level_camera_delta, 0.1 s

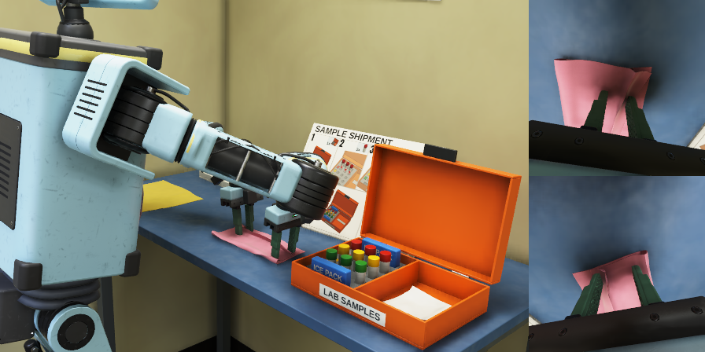R 60 617 1446, -8 99 11, -76 1 -65, 45. L -42 620 1595, 8 99 -9, 75 0 66, 28. Base. Camera 636, 1 28 96, 100 -2 0

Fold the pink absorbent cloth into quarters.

R500506500500499500497 L500501500500500500501 B500500500
